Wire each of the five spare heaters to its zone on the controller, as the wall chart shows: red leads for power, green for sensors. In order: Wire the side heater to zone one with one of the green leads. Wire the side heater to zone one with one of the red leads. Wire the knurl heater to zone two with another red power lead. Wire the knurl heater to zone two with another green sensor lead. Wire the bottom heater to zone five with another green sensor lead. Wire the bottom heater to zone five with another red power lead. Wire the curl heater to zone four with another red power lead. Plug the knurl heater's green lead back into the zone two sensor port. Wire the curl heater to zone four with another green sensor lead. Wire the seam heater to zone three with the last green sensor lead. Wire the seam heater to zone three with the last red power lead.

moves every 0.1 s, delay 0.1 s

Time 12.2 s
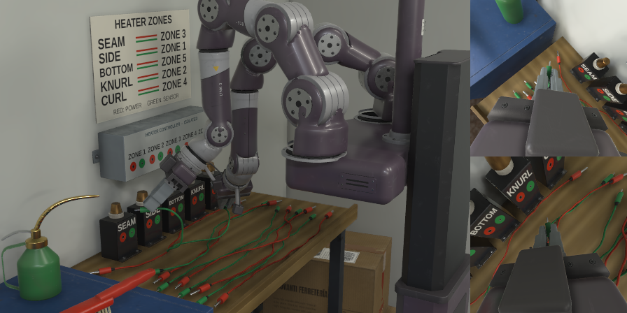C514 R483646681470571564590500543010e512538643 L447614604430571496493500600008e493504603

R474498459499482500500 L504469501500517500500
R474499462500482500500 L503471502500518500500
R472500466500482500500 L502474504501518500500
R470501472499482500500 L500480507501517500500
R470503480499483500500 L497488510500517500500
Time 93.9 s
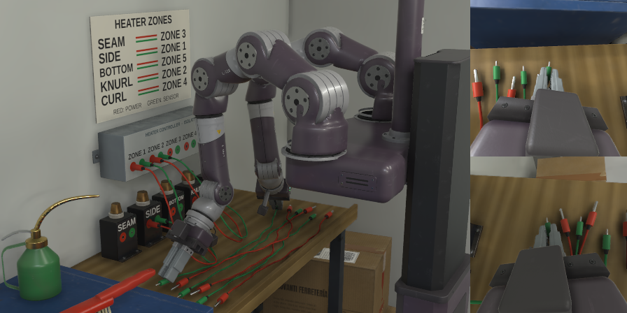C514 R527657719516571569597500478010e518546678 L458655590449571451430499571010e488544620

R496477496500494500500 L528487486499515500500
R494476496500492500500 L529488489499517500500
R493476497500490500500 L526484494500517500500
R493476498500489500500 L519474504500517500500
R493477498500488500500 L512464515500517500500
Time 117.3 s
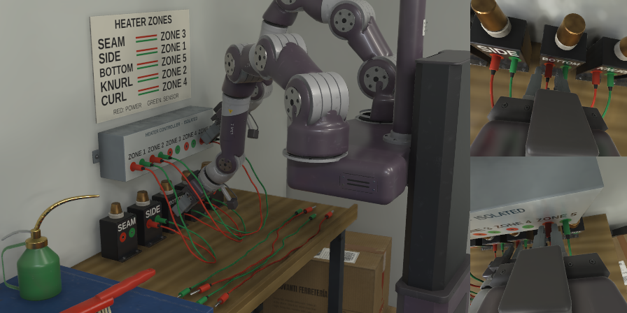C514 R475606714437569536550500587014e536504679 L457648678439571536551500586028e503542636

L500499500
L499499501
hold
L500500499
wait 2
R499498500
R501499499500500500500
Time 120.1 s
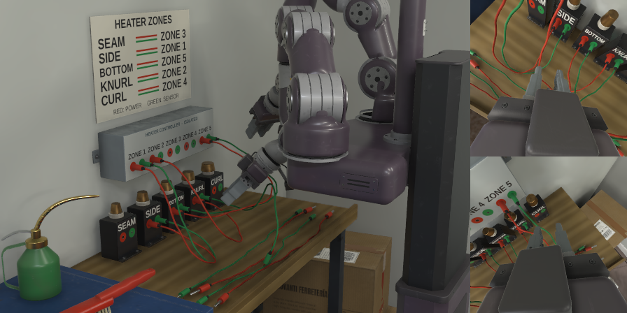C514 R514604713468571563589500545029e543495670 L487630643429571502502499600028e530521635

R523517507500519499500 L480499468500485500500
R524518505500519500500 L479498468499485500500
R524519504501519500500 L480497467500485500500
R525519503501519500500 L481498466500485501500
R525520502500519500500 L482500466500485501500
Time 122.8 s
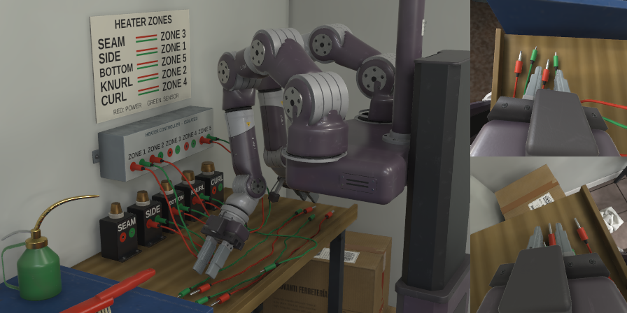C514 R554654722547571553574500433011e526545691 L477655590455570445423500564028e500546630

R509505508500499500500
R509507509
R506509505
R503510501
R501509499
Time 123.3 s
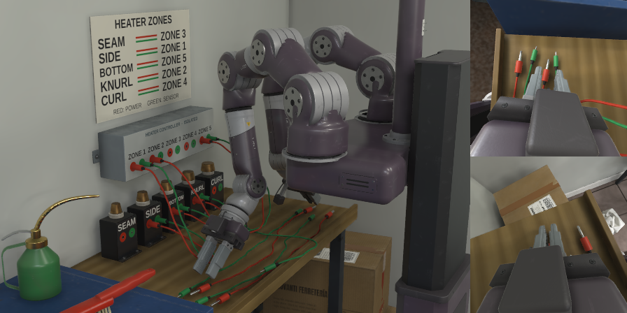C514 R557659726547571553575500434011e528549695 L478655590455570445423500564028e500546630

R500507498
R500504499
hold
hold
R500499499500500500496
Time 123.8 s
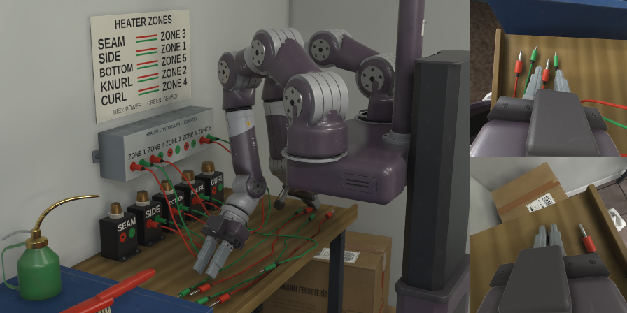C514 R557661725547571553575500434011e528552695 L478655590455570445423500564028e500546630

hold
hold
hold
R501499499500500500497
hold
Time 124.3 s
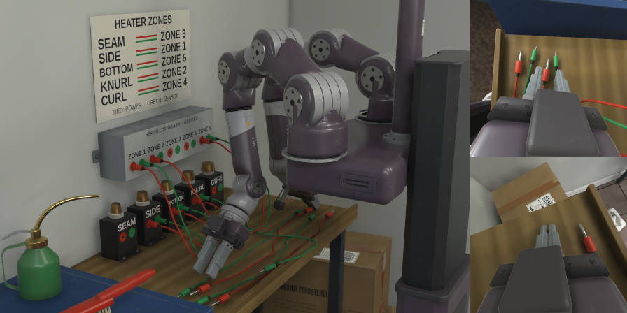C514 R557661725547571553575500434005e528552695 L478655590455570445423500564028e500546630

R501498498
R504497496500500500507
R507496494
R509498493
R509501494500500500510
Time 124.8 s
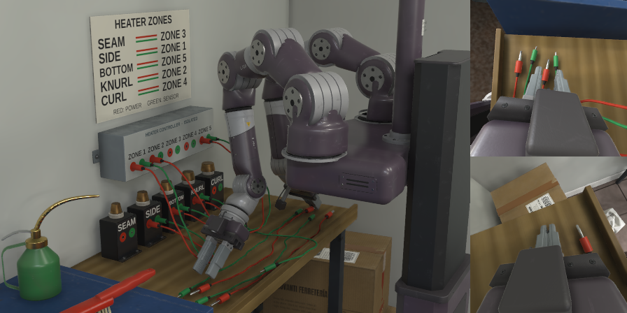C514 R559661723547571553575500434005e529551695 L478655590455570445423500564028e500546630

R505501496500500500506
R502500498
hold
hold
R500495499
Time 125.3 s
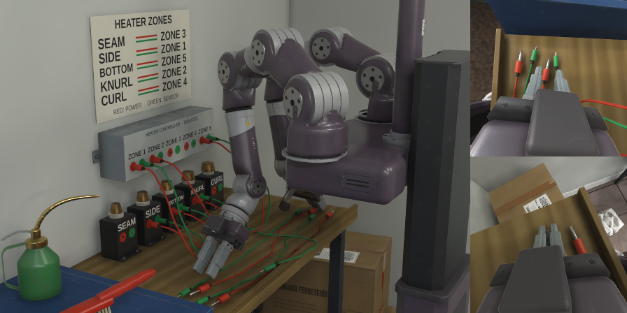C514 R561661723547571553575500434011e529552695 L478655590455570445423500564028e500546630

R500490498
R497486495
R493485491500500500517
R488488487
R485492484
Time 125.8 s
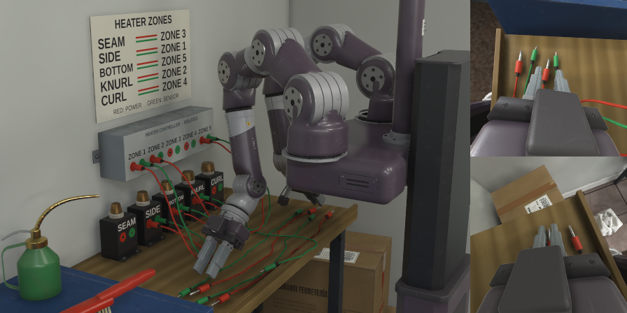C514 R558655720546571553575500434028e526546691 L478655590455570445423500564028e500546630

R488496486
R492497490
hold
R499499498
hold
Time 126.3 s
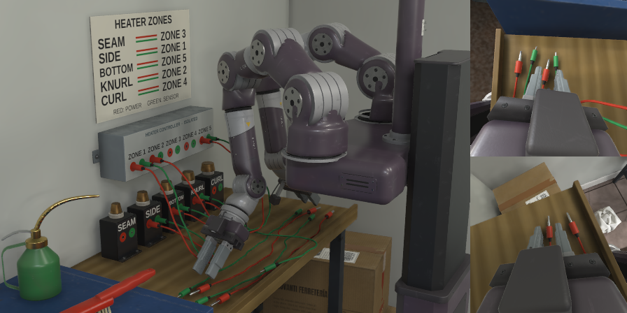C514 R553654715547571553575500434028e523544685 L478655590455570445423500564028e500546630

hold
hold
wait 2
R501502500501502500492 L501502498501502500495
R501505500501504500500 L501505497501503499500
R500507500500505500500 L501508497501504499500
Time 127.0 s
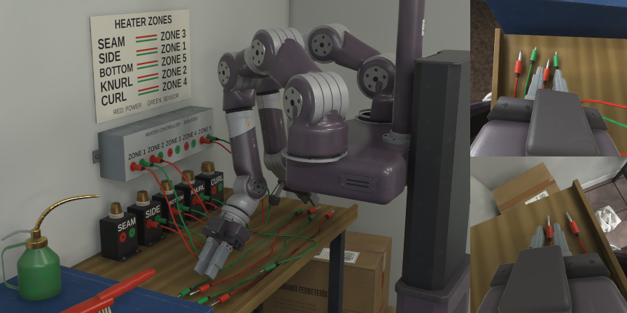C514 R553656715549571551572500431020e522546686 L478656589454571447425500566023e500547630

R500509501500505500500 L501510498500504500500
R501510500 L501509498
R501509499 L501508499
R500508499 L501508499501500500500
R500507499 L501507499
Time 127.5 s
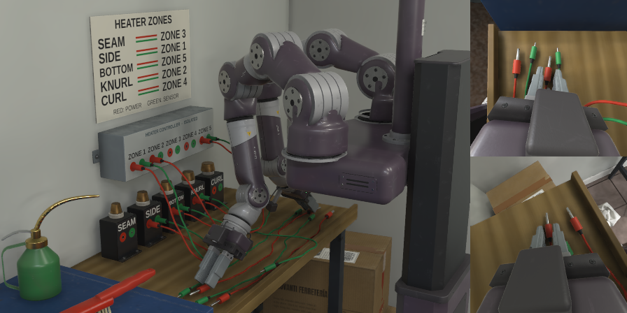C514 R553661716551571549570500429020e522551687 L478661589452571449427500568023e500552630

L501504499
hold
hold
R501500499500500500480 L500499499500500500477
hold
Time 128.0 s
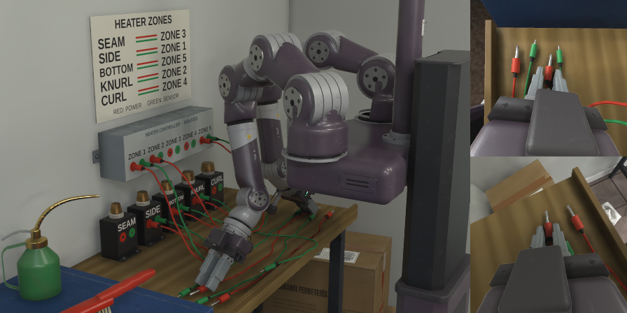C514 R553662716551571550570500429014e522552687 L478662589452571449427500568013e500553630

hold
hold
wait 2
R500492498 L501496500
R499483496 L502491501
R495477496500496501500 L502484503
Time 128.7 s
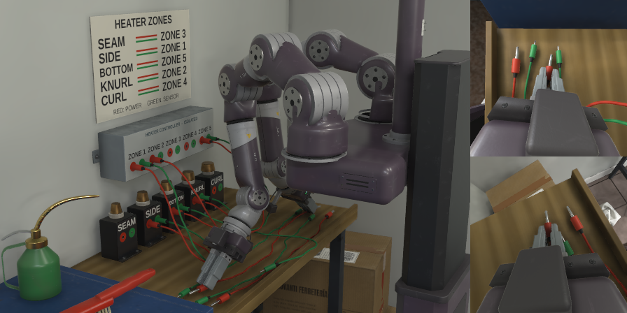C514 R552658715550571549570500429013e522549686 L478660589452571449427500568012e501551630

R493475497500490500500 L502479504500501500500
R491479499500485500500 L501476505500504500500
R489486501501483500500 L500474507500507500500
R488490502501482500500 L498472509500509500500
R488490502500481500500 L497470511499511501500
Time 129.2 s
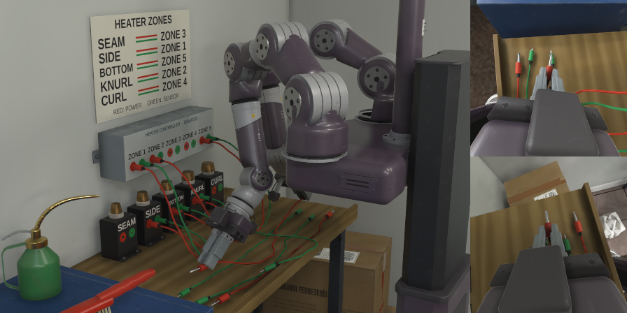C514 R547649715535571562587501450013e522540681 L478647593448572454434500575012e504538630

R489490501499481500500 L497469511499513501500
R489490501500481500500 L497469512500513500500
R489490500500481500500 L496470512500513500500
R488490500500481501500 L497470513500513500500
R488490500500481501500 L498471517500513500500
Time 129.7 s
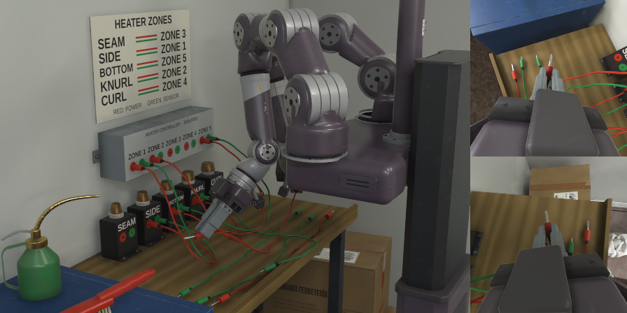C514 R540644716511571569599500484013e524535680 L476631600438572468454500589012e510521626

R489490500500481500500 L499473520500513500500
R488490500500481500500 L501474524500513501500
R488491500500481500500 L503474527500513501500
R489491499500482500500 L504476530500513500500
R489490499500482501500 L505479532500512500500
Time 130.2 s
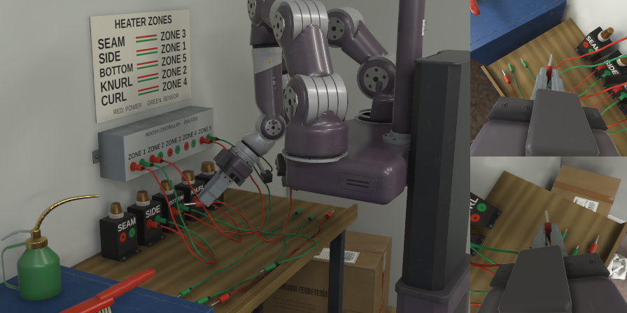C514 R534639716486571569598500520013e529531683 L477616614432571485478499597011e518506622

R488490499500481501500 L506481533500511500500
R488490499500481500500 L506482535500511500500
R489490499499481500500 L507484535500511499500
R489490498499481500500e512492522 L508485535500510499500e505493497
R489490498500481501500 L508485536501510500500
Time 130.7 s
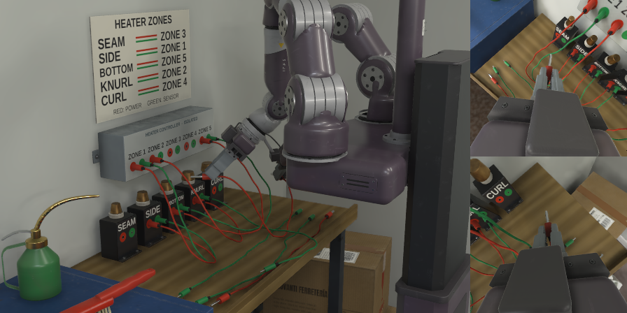C514 R527634716463572559585500553013e537526691 L481607634430572498498500600011e525498620

R488490498500481501500 L508486536501510500500
R487491499500481500500 L508487535500510500500
R483492501500481500500 L507486536500511500500
R472495508500483501500 L506487536501512500500
R461499516499487500500 L505489536501512499500
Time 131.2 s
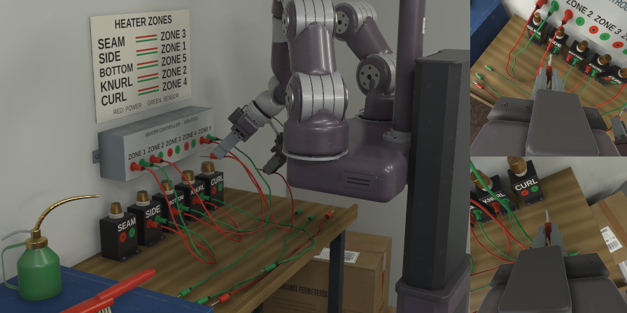C514 R517630717444571543562500579013e544521698 L485600654431572512518500598012e529495620

R455504521499490500500 L503493533500512499500
R455508521500493500500 L500496528500512500500
R463515513500496500500 L496500524501512500500
R474521503500498500500 L493505520501512500500
R484527494 L493508514500511500500
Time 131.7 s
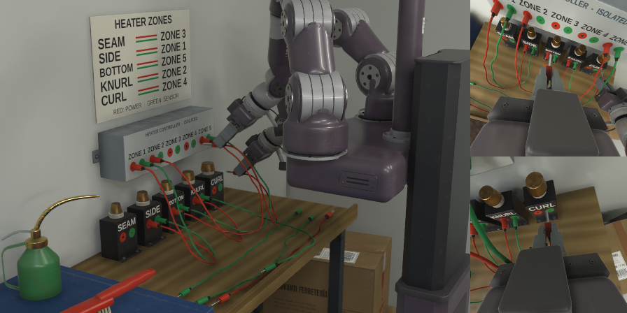C514 R496637726440572535551501586013e537527699 L484599670436572527539500592012e527497622

R490529488 L493508510501510500500
R494525488 L494506506501507499500
R496518491 L497503503500504499500
R499509494500500500500 L499500500500502500500
R501502497
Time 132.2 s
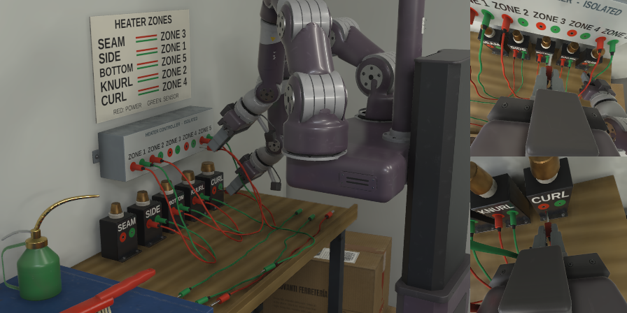C514 R492649722440572535551501586013e532539697 L481602674440572535550500587012e524499623

hold
hold
hold
L500500499
hold
hold
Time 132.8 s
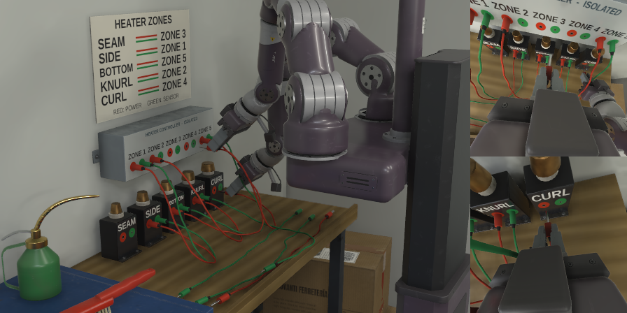C514 R493649722440572535551501586013e532539697 L481602674440572534550500587011e524499623

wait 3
L501499498
hold
hold
L500499498
hold
hold
R497498499501499500500
R494497500
R492498501501499500500
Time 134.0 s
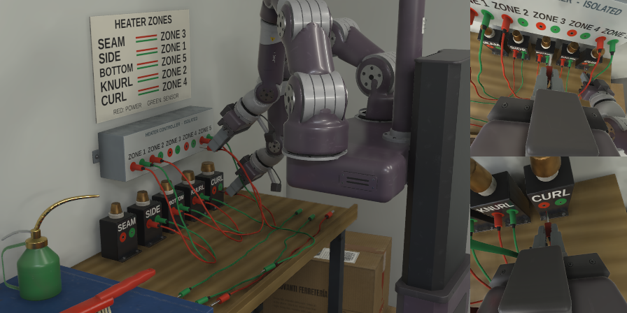C514 R492648722440571535551500586013e531539697 L481602674440572534550500587011e524499623

R491498503
R489498505
R488498506
R488498505
R489498505501500501500
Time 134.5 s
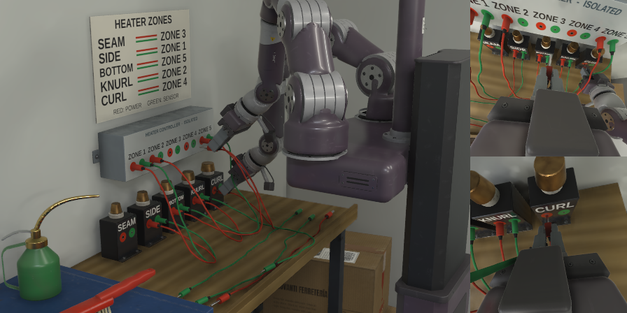C514 R486648725440572535550500587013e530539696 L481602674440572534550500587011e524499623

R489498505
R489497506
R490497505
hold
hold
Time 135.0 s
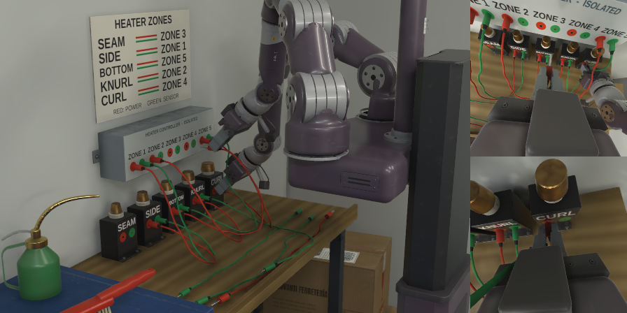C514 R484648727440572535550500586013e529540696 L482602674440572534550500587011e524499623

hold
hold
R498498500
R501498498500500501500
R501498498500500500500
hold
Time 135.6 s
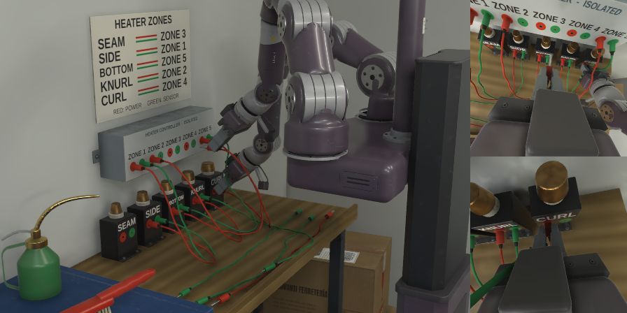C514 R483648727440572535550500586013e529540696 L481602674440572534550500587011e524499623

hold
hold
R501499498500499500515 L499500504
L496503511
R502498498 L493506520
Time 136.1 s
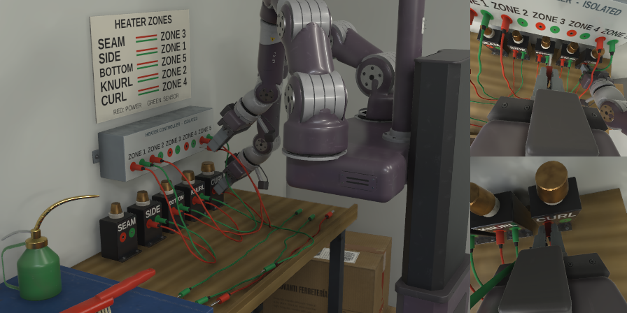C514 R484648727440572535550500587028e530540696 L481603676440572534550500587011e524501625

R504496497 L491508527
R510492495 L490507527
R518488493 L491505523
R527485496 L492503517
R535484500500501500500 L494501511
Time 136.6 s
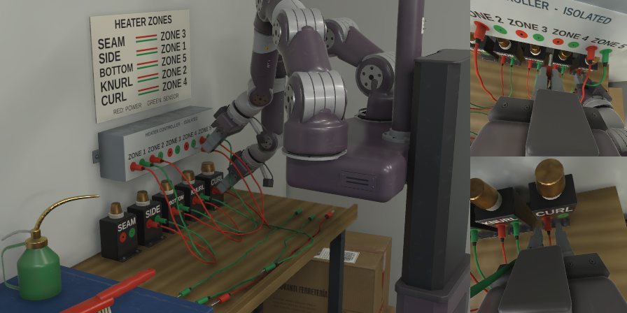C514 R489645725440572535550500587028e533534698 L476607689440572534549500587011e521508632

R541484499500505501500 L497499505
R545484494500509501500
R548483487500513500500
R549482483501516500500 L500499498
R549481482501518500500
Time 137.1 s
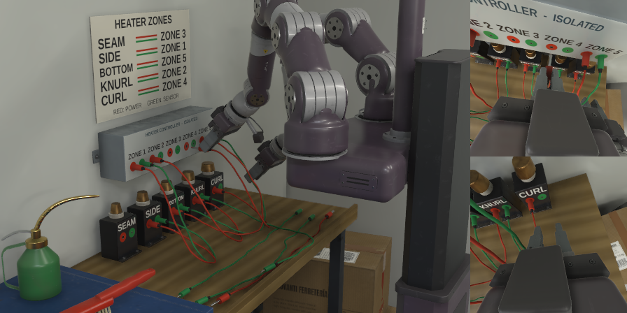C514 R513636721445571543562500578028e542526699 L474607692440572534550500587011e520509632

R545482484500518500500
R532485493500518500500
R518489501501518500500
R508493504501514500500
R503495503500509500500
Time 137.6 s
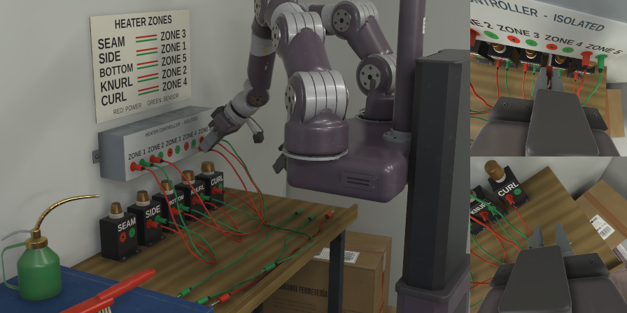C514 R530629717461571559584501555028e542521693 L474607692440572534550500587011e520510632

hold
hold
R501499499
hold
hold
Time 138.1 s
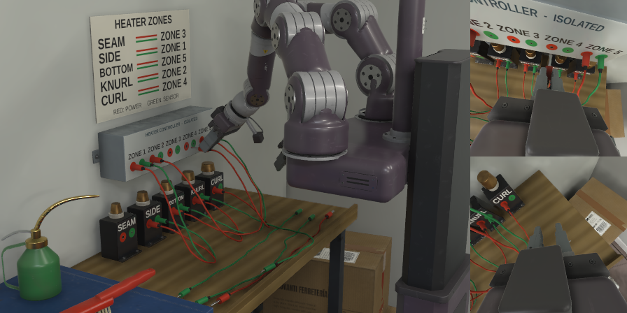C514 R531628718464571561587501550028e541520692 L474607692440572534550500587011e520509632

hold
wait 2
L496498500
L492498502500500501500
L491498503
L491498504
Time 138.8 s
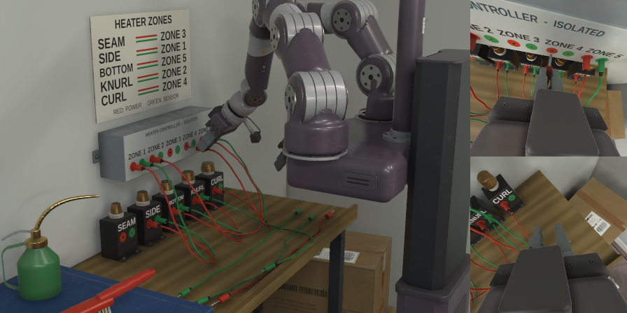C514 R531628718464571561587501550028e541520692 L471607693439572534549500587011e519510633

L490499504
L489499505501501501500
L489498505
L489498505501500501500
L489498505
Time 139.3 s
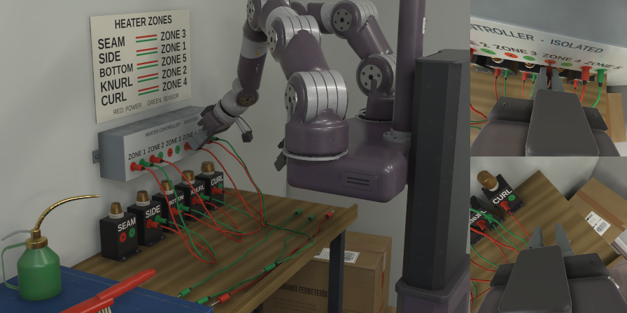C514 R531628718464571561587501550028e541520692 L466607696440572535550500586011e516512633

L489498506
L491498504
hold
hold
L498498500501500501500
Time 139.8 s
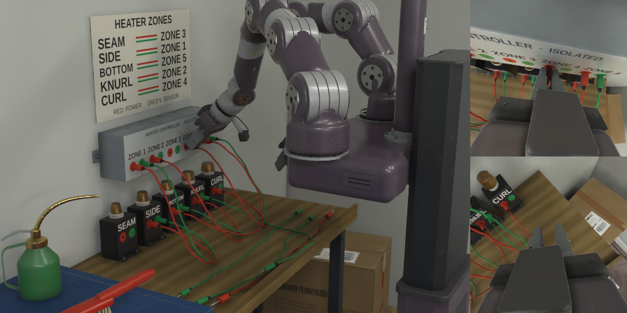C514 R531628718464571561587501550028e541520692 L465607697440572535550500586012e514513634

L501499498500500500500
hold
hold
L501499498
hold
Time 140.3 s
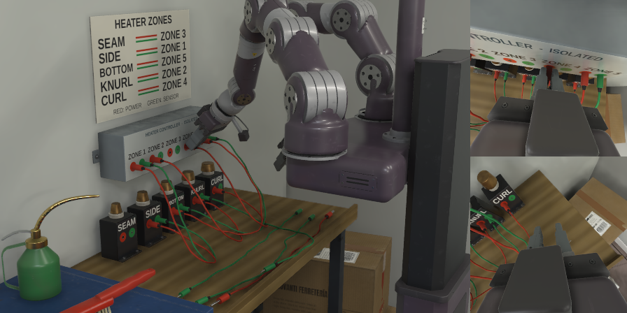C514 R531628718464571561587501550028e541520692 L465607697440572535550500586011e515513634

hold
hold
L502499498
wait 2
L502499498500500500517
hold
L502498497
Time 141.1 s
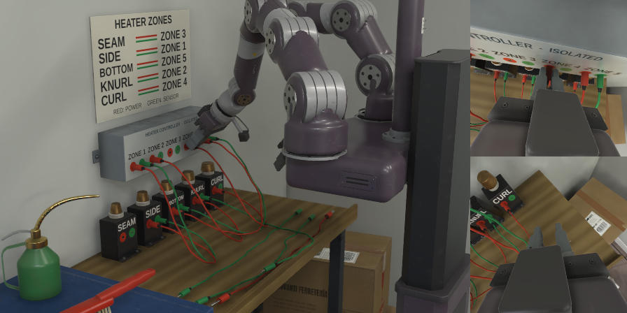C514 R531628718464571561587501550028e541520692 L465607697439572535550500587028e515513634

L504497496
L509492492
L515488487500498500500
L523486479500494500500
L529487471500490500500
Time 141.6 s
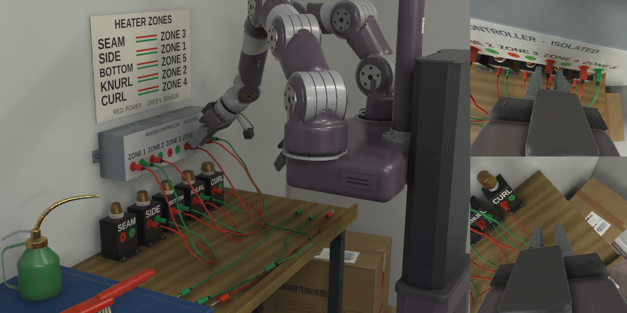C514 R531628718464571561587501550028e541520692 L470603693439572534548500588028e520507631

L531493462498486500500
L529501456496483501500
L524510454494482501500
L520519454492482499500
L517524454491482498500
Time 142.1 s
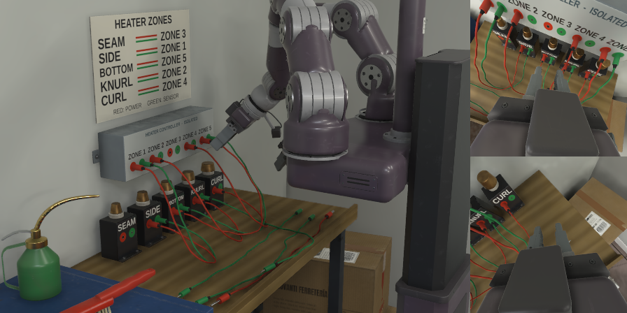C514 R531628718464571561587501550028e541520692 L485604672432572511522506597028e530504630

L515526455491483498500
L513527456490483498500
L514528456490483497500
L515529457491483496500
L515529458491484495500
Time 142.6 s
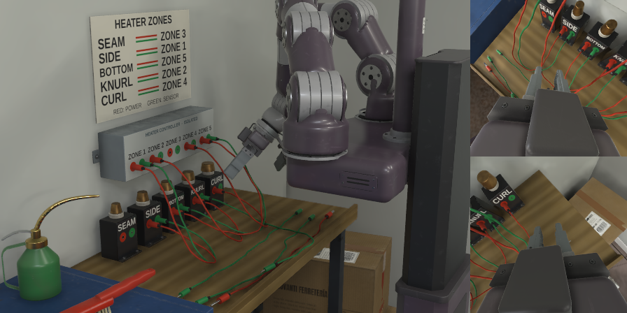C514 R531628718464571561587501550028e541520692 L493620646438574474489524596028e532513636

L516530460492485495500
L517529463493486495500
L517528467494487494500
L517528470495488494500
L518528472495490495500
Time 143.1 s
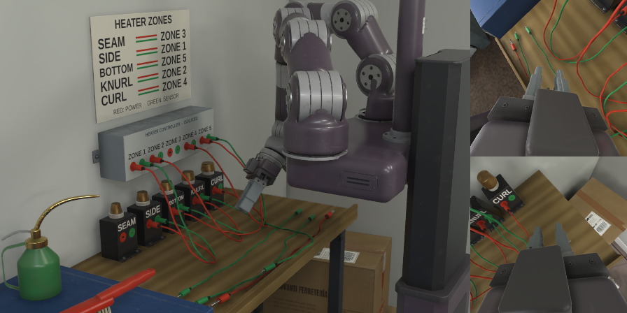C514 R531628718464571561587501550028e541520692 L501635629453575453470537588028e530526641

L519528474496492494500
L519529476496492494500
L519528477497492494500
L515522482498494495500
L510515487499496497500
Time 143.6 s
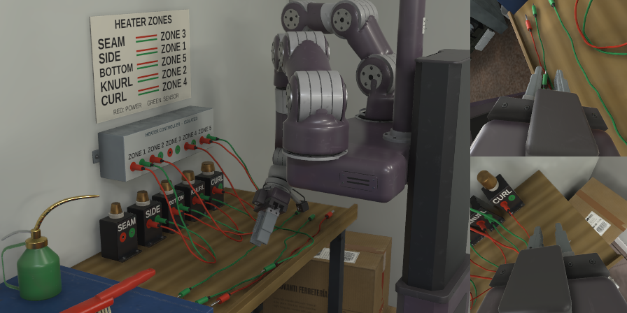C514 R531628718464571561587501550028e541520692 L511651616469574440461547579028e530540644

L505507493
L502502497500499499500
hold
hold
hold
